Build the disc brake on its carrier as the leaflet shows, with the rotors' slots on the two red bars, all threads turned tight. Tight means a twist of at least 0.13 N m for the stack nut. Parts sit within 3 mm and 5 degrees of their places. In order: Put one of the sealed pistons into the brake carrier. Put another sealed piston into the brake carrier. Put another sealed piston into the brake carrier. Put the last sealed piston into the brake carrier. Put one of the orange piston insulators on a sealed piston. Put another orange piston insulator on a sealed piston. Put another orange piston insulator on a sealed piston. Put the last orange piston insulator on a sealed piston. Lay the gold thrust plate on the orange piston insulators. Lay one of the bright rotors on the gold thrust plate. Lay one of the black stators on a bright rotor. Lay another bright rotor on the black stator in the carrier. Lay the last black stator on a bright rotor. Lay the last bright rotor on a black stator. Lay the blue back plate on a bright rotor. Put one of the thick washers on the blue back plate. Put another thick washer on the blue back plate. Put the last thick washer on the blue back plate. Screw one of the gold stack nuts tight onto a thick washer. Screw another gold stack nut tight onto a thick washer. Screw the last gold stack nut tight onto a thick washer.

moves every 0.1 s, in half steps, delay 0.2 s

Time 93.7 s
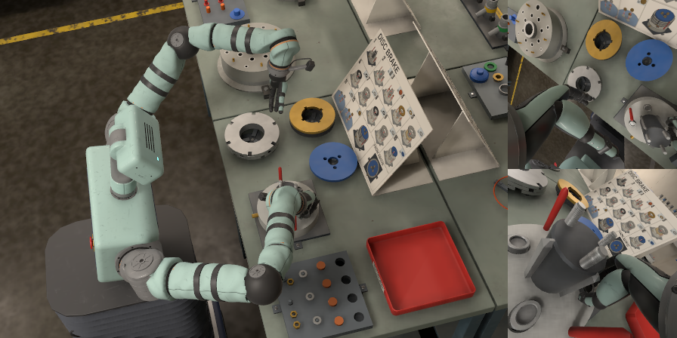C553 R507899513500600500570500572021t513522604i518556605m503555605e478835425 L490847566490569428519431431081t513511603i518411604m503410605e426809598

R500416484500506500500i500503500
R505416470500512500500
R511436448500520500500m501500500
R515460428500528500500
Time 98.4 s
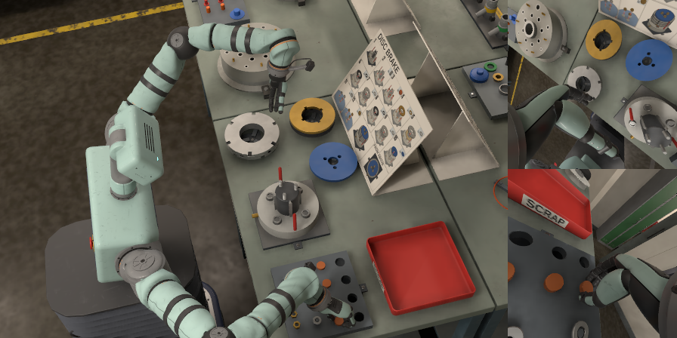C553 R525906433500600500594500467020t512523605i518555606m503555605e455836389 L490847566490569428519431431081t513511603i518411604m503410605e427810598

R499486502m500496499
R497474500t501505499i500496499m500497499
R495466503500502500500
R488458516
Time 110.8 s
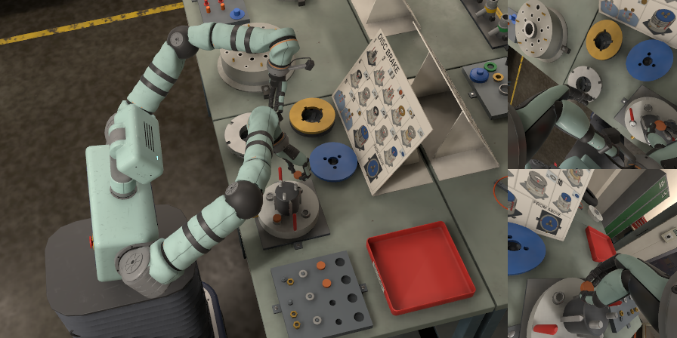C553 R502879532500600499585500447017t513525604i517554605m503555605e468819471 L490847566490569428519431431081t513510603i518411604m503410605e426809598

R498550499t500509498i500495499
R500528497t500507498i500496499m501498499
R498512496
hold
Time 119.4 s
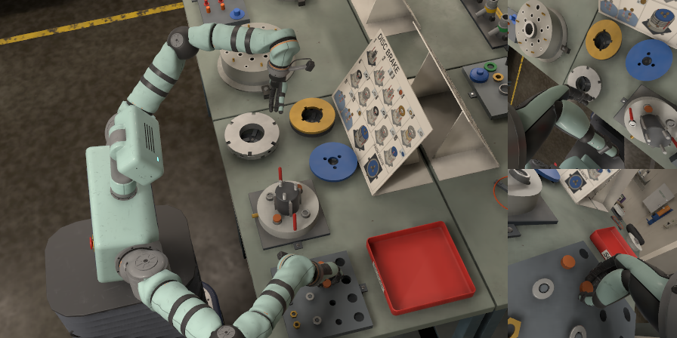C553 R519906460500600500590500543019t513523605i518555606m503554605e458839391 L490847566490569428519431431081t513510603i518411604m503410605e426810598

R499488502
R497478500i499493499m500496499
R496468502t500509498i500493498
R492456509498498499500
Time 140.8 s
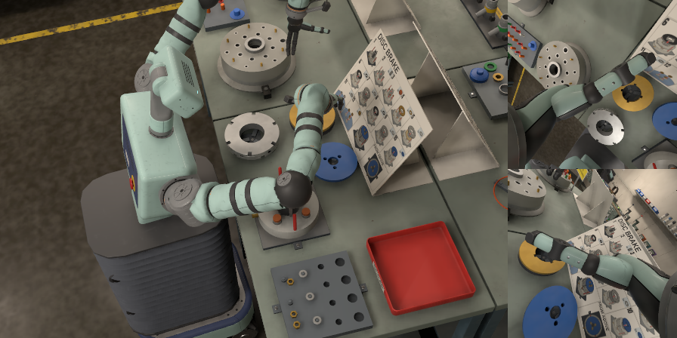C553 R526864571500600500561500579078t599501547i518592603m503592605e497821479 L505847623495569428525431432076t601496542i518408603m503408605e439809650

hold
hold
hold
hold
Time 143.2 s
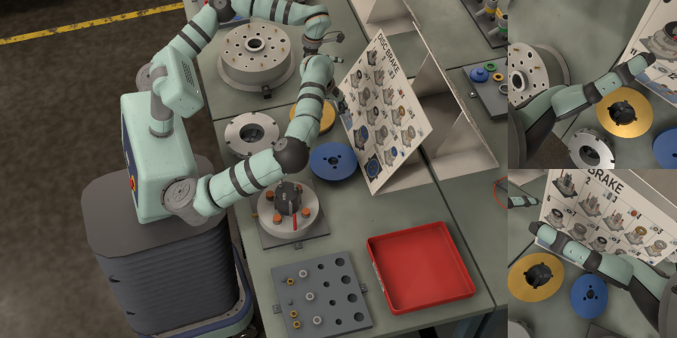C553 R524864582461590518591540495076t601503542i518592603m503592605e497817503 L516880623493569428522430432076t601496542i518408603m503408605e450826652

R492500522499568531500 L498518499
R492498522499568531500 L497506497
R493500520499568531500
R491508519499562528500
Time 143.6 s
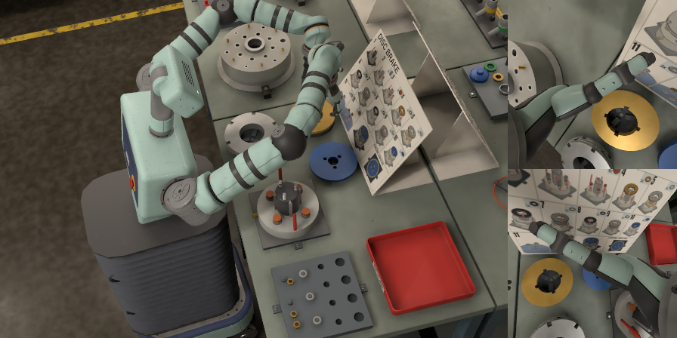C553 R523864589456580540564560451076t601503542i518592603m503592605e496819514 L516888623493569428522431432076t601496542i518408603m503408605e451830653

R491518516499554526500
R492530512499542520500
R495546506499530513500
R497560503499516507500
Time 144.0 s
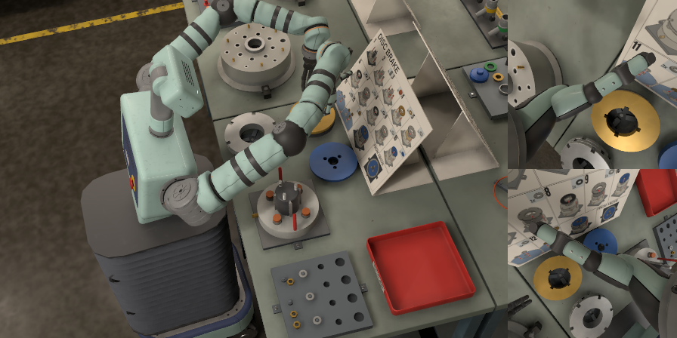C553 R522866594463571559520569430076t601503542i518592603m503592605e496824520 L516888623493569428522431432076t601497542i518408603m503408605e451830654

R497568500500506503500
R497564497
R497550497
R497534497
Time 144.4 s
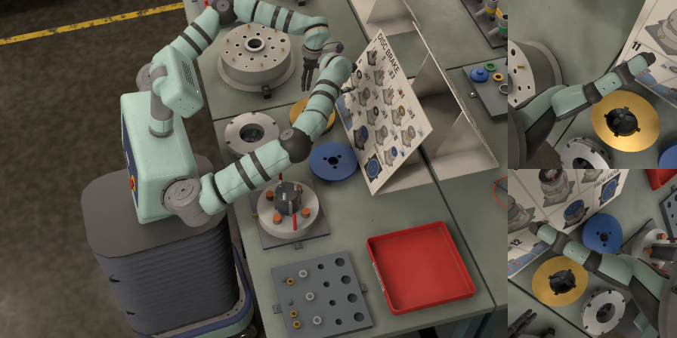C553 R521879596467569564504569428076t601503542i518592603m503592605e500832519 L516888623493569428522431431076t601496542i518408603m503408605e451830654

R497522497
hold
R498500496
hold
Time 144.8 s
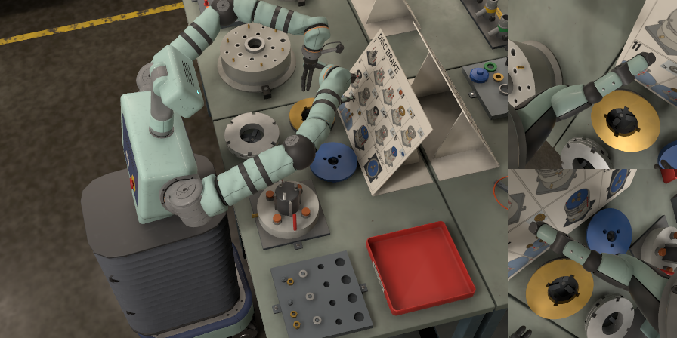C553 R521888596467569564505569428076t601503542i518592603m503592605e502836518 L516888623493569428522431431076t601496542i518408603m503408605e451830654

hold
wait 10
R496508499 L497508495
R494520500 L497518492
R495530503 L497528492502500501500
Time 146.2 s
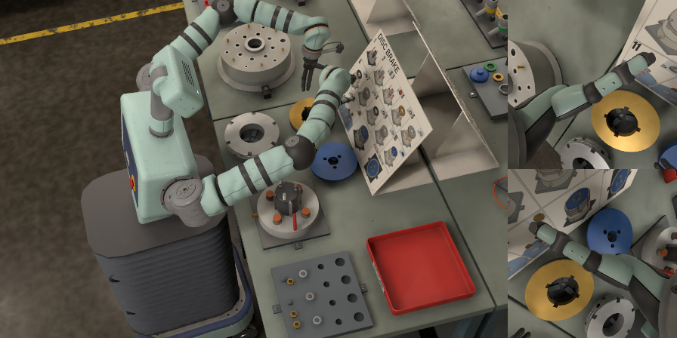C553 R521888596467569564505569428076t601503542i518592603m503592605e502837518 L516888623493569428522431431076t601496542i518408603m503408605e451830654

R496532505 L499532492
R496522505 L499522492
R496508505 L498508490
R495500509 L499498486
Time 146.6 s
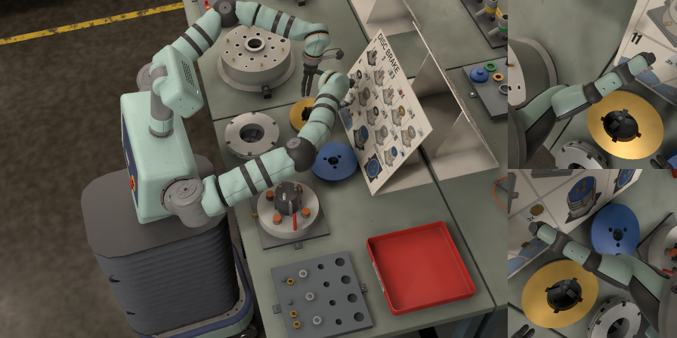C553 R521895597467569564505569428076t601503542i518592603m503592605e502840519 L516895621492569428523431431076t601496542i518408603m503408605e452833654

R493496515 L499496480
R491494516i499499500 L501494477
R491494519i499496502m500497500 L503494476i500505502m500503500
R493496518502500501500i499490504m500491501 L501496477m501508501
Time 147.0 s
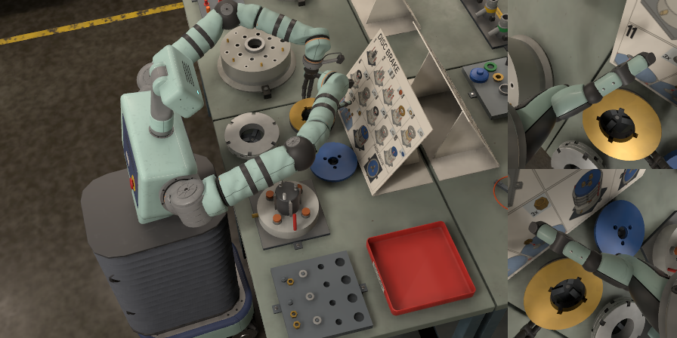C553 R520896599467570564505569428078t601503542i519594602m503595605e502841522 L516896619493570429523431431078t601496542i518406602m503406605e453834653

R493496515m501485503 L500496479i501507504m501514503
R491496513i499486506 L500496482i502508504
Rm501484504 Li502510505
Li503511505
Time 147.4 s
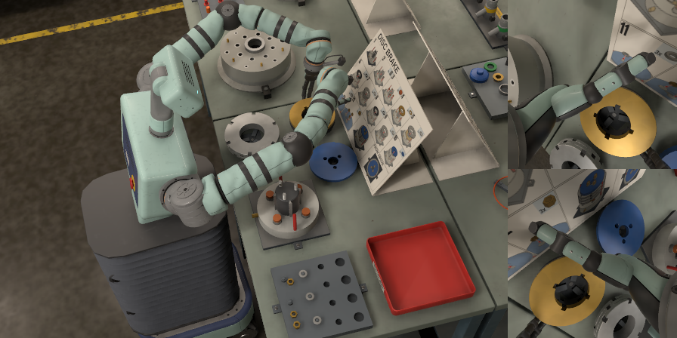C553 R520896601467571563505567426080t601503542i518600599m503601602e500841525 L517896617493571430523433430081t601496542i518400599m503399602e454833651

Li502511505
hold
hold
Le505522504
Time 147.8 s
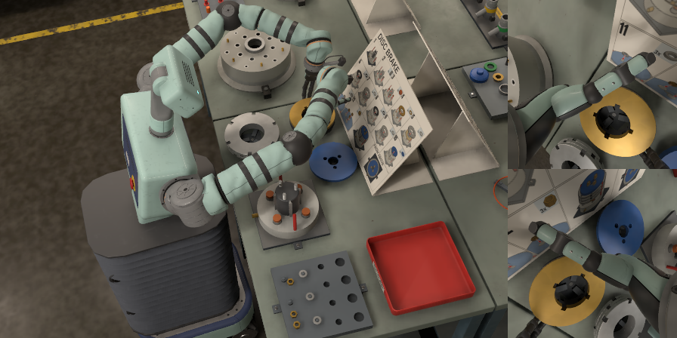C553 R520896602467571562505567426080t601503542i518600599m503601602e500841526 L517896617492571430523433429081t601497542i519399599m503399602e454833651

hold
R491494511 L499496486e505522504
R491490511 L499492483e506514500
R492482512 L499484483
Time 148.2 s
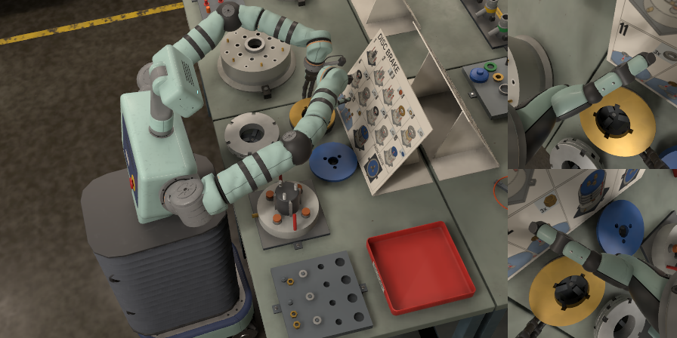C553 R520896602467571562505567426080t601503542i518600599m503601602e500841526 L517896617492571430523433429081t601497542i519399599m503398601e454834652

R492472509 L497472482
R487460502 L497460476
R485450493507502501500 L495450466494502498500
R481444476507504501500 L490442451494504498500
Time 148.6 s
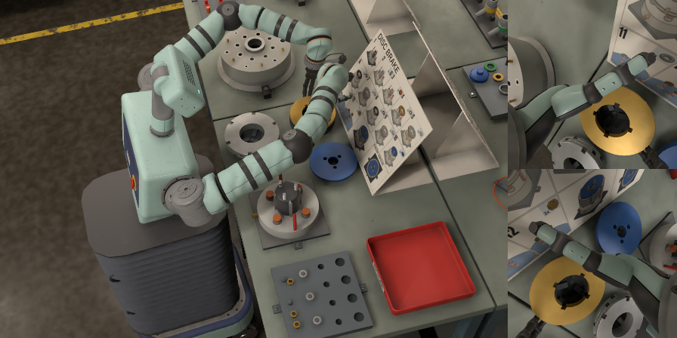C553 R521892602467571562505567426080t601503542i518601599m503601601e500840526 L517892617492571430523433429081t601496542i520398598m504397601e454834652

R479440460506506502500 L488440434494506500500
R475442444504508501500 L486442416494508500500
R471444430504508501500 L481444404494508500500
R468446421506508502500 L477446395494510500500
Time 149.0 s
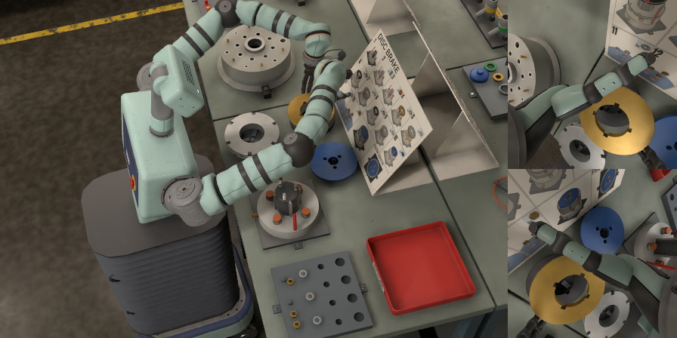C553 R518881594470571564502567426080t601503542i518601599m503601601e501832517 L516881609490571430521433429081t601497542i520397598m504396601e454829649

R467448419506510502500 L477448392493512499500
R467448416504510501500 L478450391493510499500
R467452416504510501500 L477452390494510500500
R469460417504510501500 L475460391494510500500
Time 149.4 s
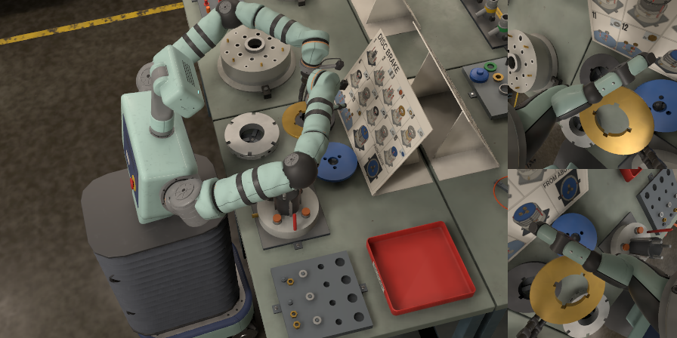C553 R513871575475571566497568427080t601503542i518601598m503602601e501825496 L511871589485571431515433428081t601496542i520397597m504396600e456823642

R469468414504510501500 L474466390493512499500
R468476411504510501500 L474476387493512499500
R468484411504510501500 L472484386494510500500
R468490411504510501500 L472490386494510500500
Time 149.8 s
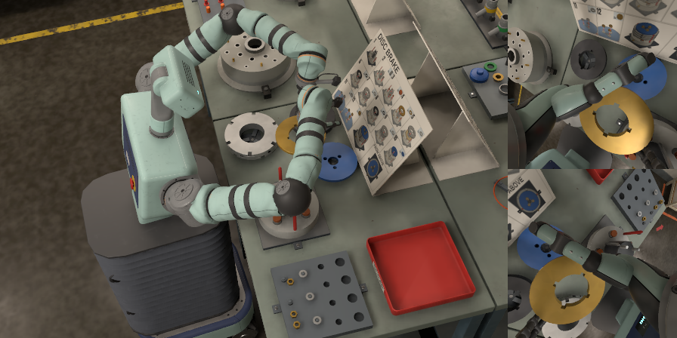C553 R507864554481571568491568427080t601503542i518601598m503602601e496821474 L507864568480571433509433426081t601496542i520397597m504395600e460818630

R467494410504510501500 L472494386492512501500
R468496411504510501500 L471496387492512501500
R470494418504510501500 L471494393494510500500
R474494432503508500500 L475496407494508500500
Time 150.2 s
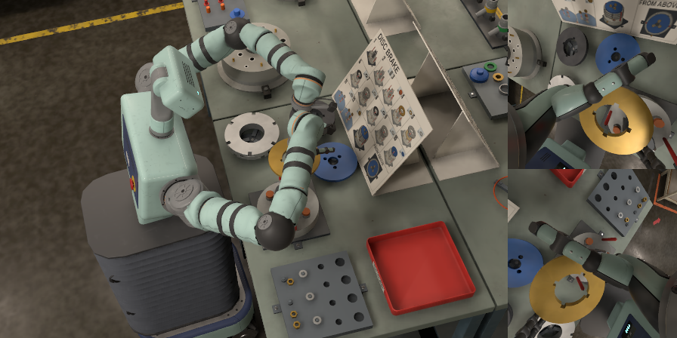C553 R501863531486570570485568428080t601503542i518602598m503602601e486823453 L502863546473571435503433426081t601497542i520397597m504395600e463818614

R479496448503508500500 L478496422493508499500
R485496468 L482496445
R491494486504502498500 L485494463493502502500e495502469
R494494500504502498500
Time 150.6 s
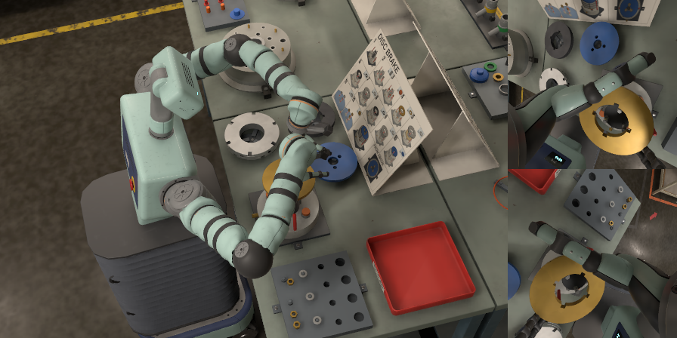C553 R496863515490570570480568429080t601503542i518602598m502602601e473827438 L499863529470571437498433425081t601496542i520397597m504395600e464819599

L491496486
hold
hold
hold
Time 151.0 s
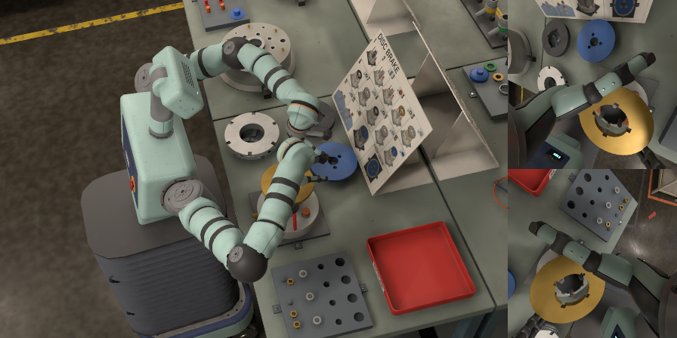C553 R495863513491571570479568429080t601503542i518602598m502602601e470828436 L498863527469571437498433426081t601496542i520397597m504395600e463818595

R495506512 L489504488
R497516513506498500500 L488514489494498500500
R497526513506496500500 L488524489494496500500
R497532513504496498500 L488532489494496500500
R497528513 L488530489494496500500
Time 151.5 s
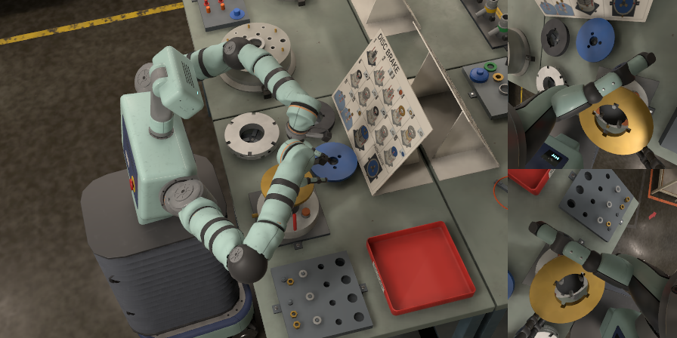C553 R495865513490571570480568429080t601503542i518602598m502602601e470829436 L498865527469571437498433426081t601497542i520396597m504395600e464819596

R497522513 L489524488
R497522513 L489522488
R495526512 L491526489
R498532511 L491532489
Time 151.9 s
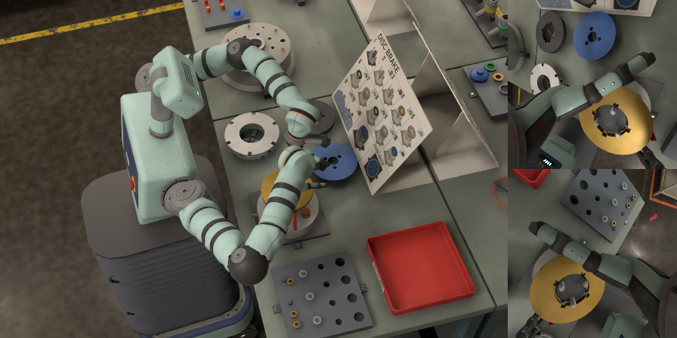C553 R495872513488571570481567428080t601503542i518602598m502603601e470830435 L497872527471571436500433426081t601496542i520396597m504394600e466822598

R498538511 L491538489
R498536511 L492538488
R498532511 L492532488
R498522511 L491522489
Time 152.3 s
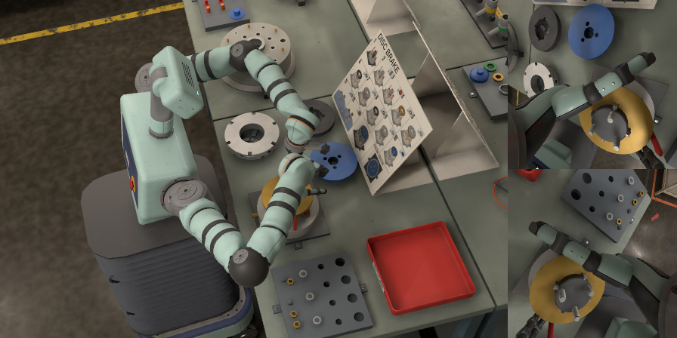C553 R495880513488571570481567428080t601503542i518602598m502603601e470832435 L497880527471571436500433426081t601496542i520396597m504394600e468826599

R498512511e505498504 L491512489
R497504513 L491504489
hold
L494500489493500502500
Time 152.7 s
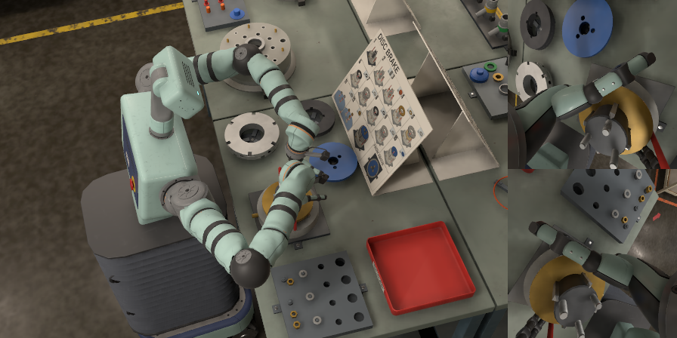C553 R495886513488571570481567428080t601503542i518602598m502602601e471832435 L497886527471571436500433426081t601496542i520396597m504395600e469829599

R499498513507500498500
hold
L492500488
hold
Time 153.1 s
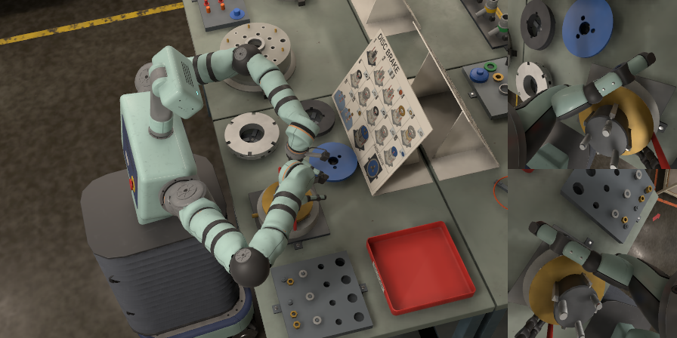C553 R495886513488571569481567428080t601503542i517602598m502602601e471832435 L497886527471571436500433425081t601496542i520397597m504395600e469830599

hold
R498498509 L494500492
R497496503 L494498498
R497494495 L495496506
R495490485 L497492516i501511505
R493478478m501488503 L496478523i501508504m500514503
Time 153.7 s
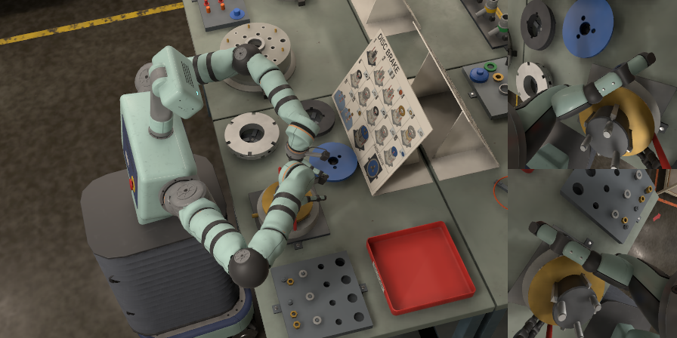C553 R495886512488571570481567428080t601503542i517600599m502600602e470832434 L497886528471571436500433425081t601496542i520399598m504398601e469830600

R493460475503500500500i499492503 L498460527i501506503m501509502
R491440479i499495501m500496500 L499442526i501504502m500505501
R494426489i500498501 L499426523
R492424509500496500500 L492422527500496500500m500502500
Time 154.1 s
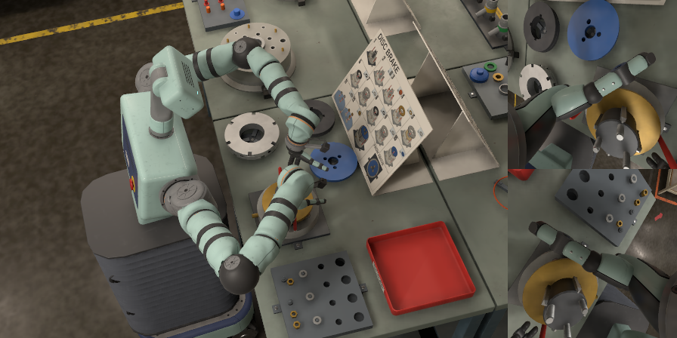C553 R494882507489569571482569430071t601503542i517587605m504586606e464833431 L497882532471570435500431427073t601496542i521408603m504413605e468827605

R489428531500494500500 L481428540500494500500
R484442558500490500500 L470444562500492500500
R477462578500486500500e557470550 L462462583499488502500
R473478595500482500500e564466564 L453480602499484502500
